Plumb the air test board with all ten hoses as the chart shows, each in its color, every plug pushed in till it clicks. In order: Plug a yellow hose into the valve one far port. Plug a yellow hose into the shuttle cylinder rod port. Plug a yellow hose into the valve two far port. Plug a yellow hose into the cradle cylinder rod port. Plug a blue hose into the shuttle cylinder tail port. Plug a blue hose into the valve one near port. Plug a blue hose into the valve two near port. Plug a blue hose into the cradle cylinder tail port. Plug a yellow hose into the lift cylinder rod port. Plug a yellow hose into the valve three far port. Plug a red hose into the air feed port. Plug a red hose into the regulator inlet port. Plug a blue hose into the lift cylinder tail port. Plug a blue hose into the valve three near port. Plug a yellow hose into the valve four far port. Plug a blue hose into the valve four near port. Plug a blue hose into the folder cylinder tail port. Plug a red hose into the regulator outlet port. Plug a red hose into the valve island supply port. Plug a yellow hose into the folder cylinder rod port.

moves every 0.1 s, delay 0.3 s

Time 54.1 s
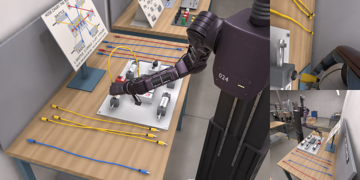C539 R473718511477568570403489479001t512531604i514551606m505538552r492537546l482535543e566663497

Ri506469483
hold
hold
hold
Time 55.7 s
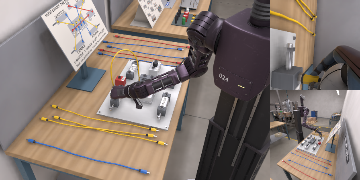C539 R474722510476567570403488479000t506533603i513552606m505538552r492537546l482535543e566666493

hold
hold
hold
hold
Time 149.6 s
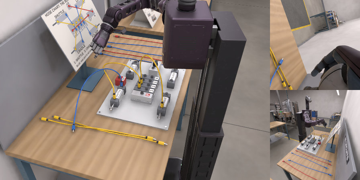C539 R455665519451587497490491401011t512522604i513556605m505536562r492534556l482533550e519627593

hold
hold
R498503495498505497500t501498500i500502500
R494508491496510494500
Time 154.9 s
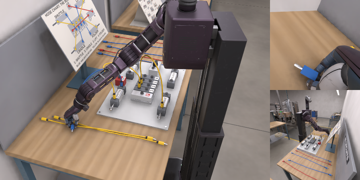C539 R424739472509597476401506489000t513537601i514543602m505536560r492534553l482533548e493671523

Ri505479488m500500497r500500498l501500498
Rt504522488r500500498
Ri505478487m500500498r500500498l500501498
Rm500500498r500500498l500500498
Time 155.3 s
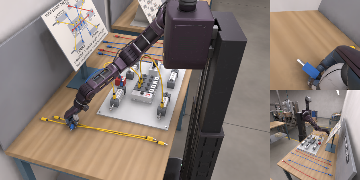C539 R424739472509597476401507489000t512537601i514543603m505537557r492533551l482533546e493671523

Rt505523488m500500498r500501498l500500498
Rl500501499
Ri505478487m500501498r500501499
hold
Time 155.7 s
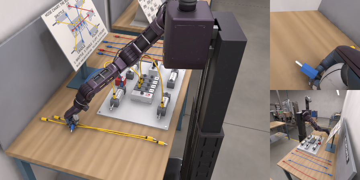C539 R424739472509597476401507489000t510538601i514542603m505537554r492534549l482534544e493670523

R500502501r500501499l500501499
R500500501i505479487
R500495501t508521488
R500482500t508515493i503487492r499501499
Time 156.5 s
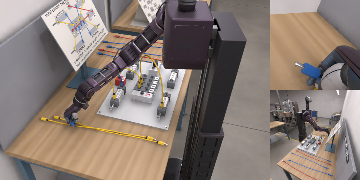C539 R424732472509597476401507489000t508544599i516534599m505538552r491536547l482535542e493670527

Rt506502500i500499500
hold
hold
Ri500498499
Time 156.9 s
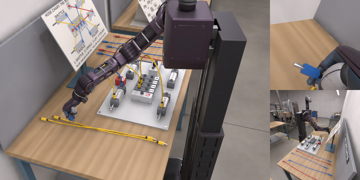C539 R424727472510597476401507489000t508544600i516535600m505538552r491536547l482536542e493670530

hold
hold
Rt506499501i500502501m500500501r500500501l500500501
Rt505488503i498511503m500500503r500499503l500500503
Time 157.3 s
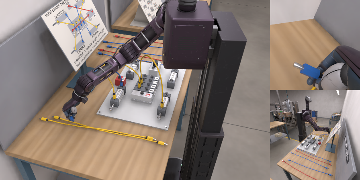C539 R424727472510597476401507489000t507544600i516535601m505538552r491536547l482536542e493670530

Rt505479505i497521505m500500506r500498507l501498505
Rt505478505i497522504m500499506r500499505l501498504
Ri497520504
Rm500500502r500500502l500500501
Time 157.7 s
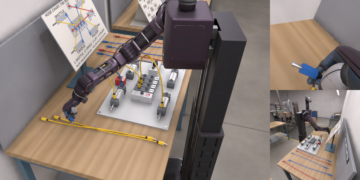C539 R424727472510597476401507489000t507539600i515540602m505538555r491535550l482535545e493670530

Rt501497500i500504500m500500502l500500501
Ri500501500r500500502l500500501
Rm500500502l500500501
Ri500499500r500500501l500500501
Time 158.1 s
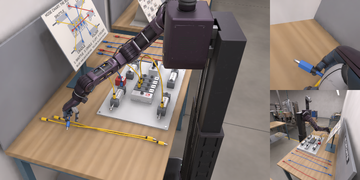C539 R424727472510597476401507489015t512521605i512560606m506537560r491534554l482534548e493670530

Ri500498500l500500501
Rm500500501
R500500504
R499501510
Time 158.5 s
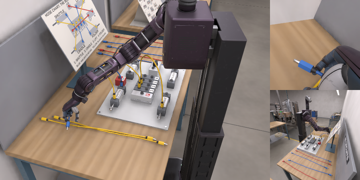C539 R424727472510597476401507489015t513521604i513560606m506537561r491534555l482534549e493670530

R499501511
hold
hold
hold
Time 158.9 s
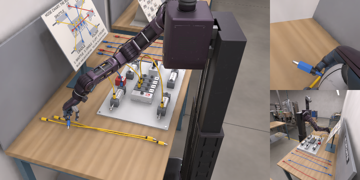C539 R424728475510597476401507489014t513521604i513559606m506537562r491534555l482534549e493670532

R501488499e497496506
R499477501501500501500e494493510
R492471508504500501500
R486476515506499501500
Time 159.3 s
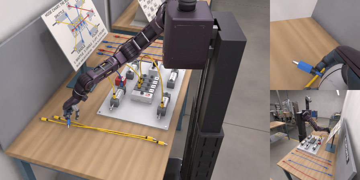C539 R424726475510597476401507489014t513521604i513559606m506537562r491534555l482534549e493669533

R484495518507499500500
R485517517507499500500
R491526510
R497523503502500501500
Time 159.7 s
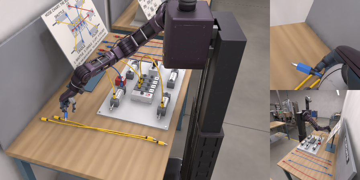C539 R419718481509598483401507489014t513521604i513559606m506537562r491534555l482534549e489665536

R500514500
hold
hold
hold
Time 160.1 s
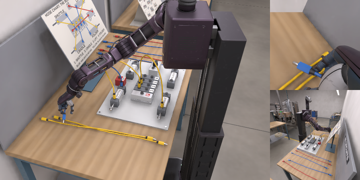C539 R416727484509599487401507489014t513521604i513559606m506537562r491534555l482534549e489665532

hold
R501485500
R501469500
R501455500
R501450500
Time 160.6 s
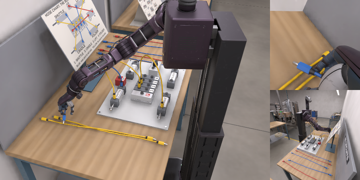C539 R416726484508599487401507489014t513521604i513559606m506537562r491534555l482534549e489665533

R501447501e490483516
R501446502e488481515
R500446503e487478514
R500446504e484471516
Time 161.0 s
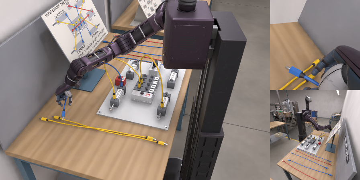C539 R417707485508599487401506489014t513521604i513559606m506537562r491534555l482534549e486661539

R500447505e482461520
R500447507e482454521
R500446508e484449520
R500447508e487448518
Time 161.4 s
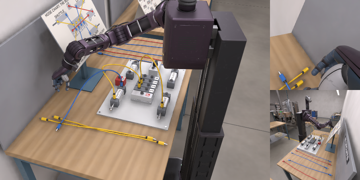C539 R416685487508599487401506489014t513521604i513559606m506537562r491534555l482534549e481650546

R500453507e491450516
R500461506e494458511
R500476504e498474507
hold
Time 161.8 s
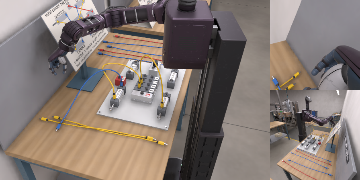C539 R416665490508599487401506489014t513521604i513559606m506537562r491534555l482534549e475630554

R501499499
hold
hold
hold
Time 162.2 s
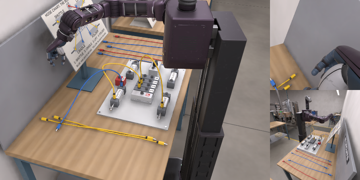C539 R416659491508599487401507489014t513521604i513559606m506537562r491534555l482534549e475623555

hold
R502499499
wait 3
R506487497e500486504
R512477494e499471505
R526480486e500465506
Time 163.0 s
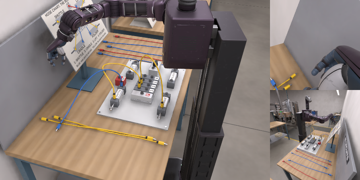C539 R416659491508599487401507489014t513521604i513559606m506537562r491534555l482534549e475623555

R539491478
R545498474
R546500473
R546500473
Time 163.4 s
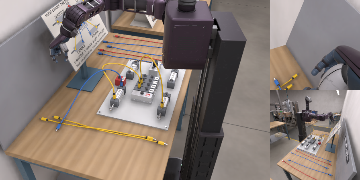C539 R425653487508599487401506489014t513521604i513559606m506537562r491534555l482534549e474612557

R546500473e498432480
R546500473e501412473
R547499476e504424466
R549500474e502459462
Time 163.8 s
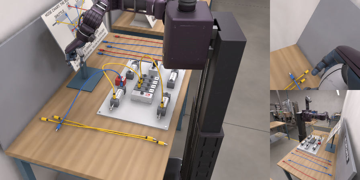C539 R443653476508599487401506488014t513521604i513559606m506537562r491534555l482534549e473606552

R545499474e502468460
R545500474e501477458
R546500473e503479454
R547500473e505482452
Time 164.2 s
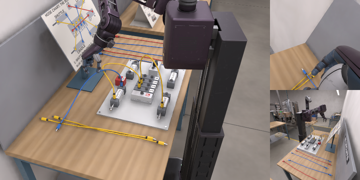C539 R462653466508599487401506489014t513521604i513559606m506537562r491534555l482534549e473582537

R546500473e503494453
R546500474e500505455
R543500475
R528500484
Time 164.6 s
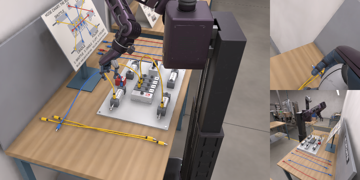C539 R480653456508599487401506489014t513521604i513559606m506537562r491534555l482534549e475576518

hold
hold
hold
hold
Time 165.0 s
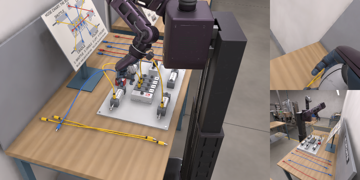C539 R492653449508599487401507489014t513521604i513559606m506537562r491534555l482534549e476577506

hold
R501501499
R501505499e500506500
R501513499e500514500
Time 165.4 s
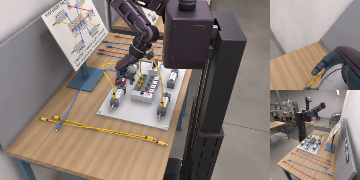C539 R491653449508599487401507489014t513521604i513559606m506537562r491534555l482534549e475577506

R500522500e500521500
R500526500e499525499
R500527500e499525498
R501524499e500523499
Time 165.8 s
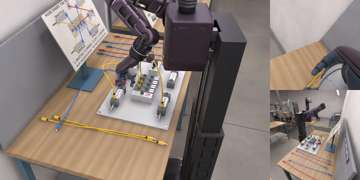C539 R491658449508599487401507489014t513521604i513559606m506537562r491534555l482534549e475582506

R501517499e502519502
hold
hold
hold
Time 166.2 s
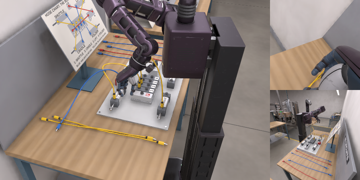C539 R492667449508599487401507489014t513521604i513559606m506537562r491534555l482534549e475592505

hold
hold
R490505501498502500500
R478509504497504500500
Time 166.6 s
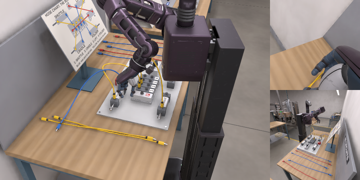C539 R492668449508599487401507489014t513521604i513559606m506537562r491534555l482534549e476592506

R466513509496505500500e485524528
R458513513495506501500e484528537
R449514517494507501500e488525543
R443513520494507501500e494518545
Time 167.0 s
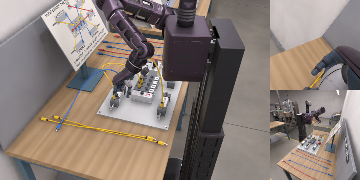C539 R484671450508598483400507493014t513521604i513559606m506537562r491534555l482534549e472597512

R441512522494507500500e498516543
R440511523495507501500
R441511523495507501500
R441512523494507501500e502517528
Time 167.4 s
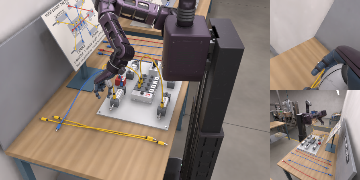C539 R461676458505597475400506502014t513521604i513559606m506537562r491534555l482534549e469605530

R441515522494507501500e502517523
R442519522494507501500e500522515
R446526521495507501500e499525510
R450533519495507501500e498530504
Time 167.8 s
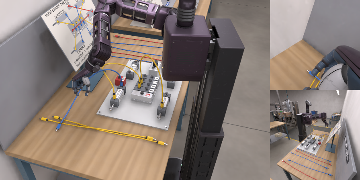C539 R437681468502594467401506511014t513521604i513559606m506537562r491534555l482534549e470612541

R457542516495506501500e497536498
R465550512496505501500e498542493
R475556508497504501500e499545488
R484557505497503501500e501545486
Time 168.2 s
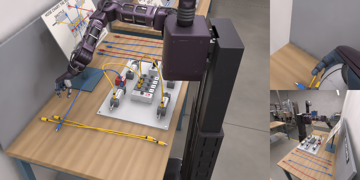C539 R416695476499592461402507519014t513521604i513559606m506537562r491534555l482534549e469624543

R491553502498502501500e504540486
R496546500e504536484
R498534498e504527486
R500525497e504520489
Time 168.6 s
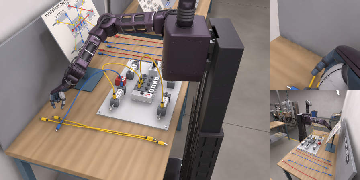C539 R408717480497591458403508523014t513521604i513559606m506537562r491534555l482534549e469642538

R501514497
hold
hold
hold
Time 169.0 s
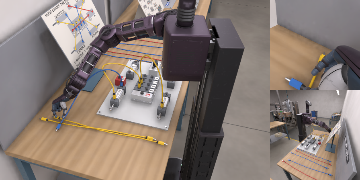C539 R408729480497590457403507523014t513521604i513559606m506537562r491534555l482534549e471650534

hold
R499507493504502499500
R497514489507504498500e502514475
R497519485509505498500
R498519486509504498500
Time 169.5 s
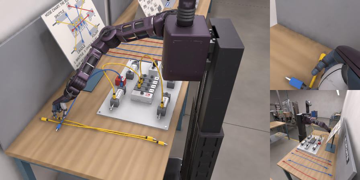C539 R407730479497591459403507524014t513521604i513559606m506537562r491534555l482534549e471651532

R499517489506503499500
R500516493
R500510497
hold
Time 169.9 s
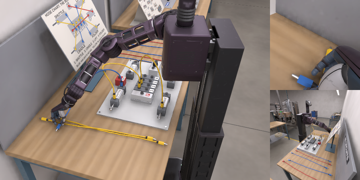C539 R406737474498595469405507530014t513521604i513559606m506537562r491534555l482534549e472658519

hold
Ri500502501
R503507497i500503501
R504505497i500504501
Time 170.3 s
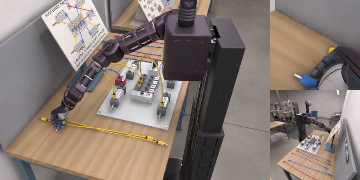C539 R405738474496595470405506531013t513521604i513556605m506537562r491534555l482534549e473659516

R504501496i499505501
R504499497
hold
hold
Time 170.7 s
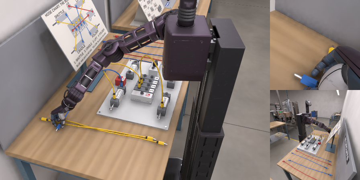C539 R406738474496595470405506531014t513521604i513558605m506537562r491534555l482534549e473659517

hold
Rt500505500i501494500l501499501
hold
Rt500505500i501493500
R501500499t500504500i500493500
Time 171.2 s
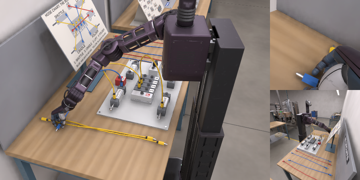C539 R406738474497595470405507531015t513521604i512560606m506537562r491534555l482534549e473658518

R501500499t500504500i500494500
Rt500504500i501493500
Rt500506498i501492497
Rt502517493i504481492m500500498r500500498l500500498
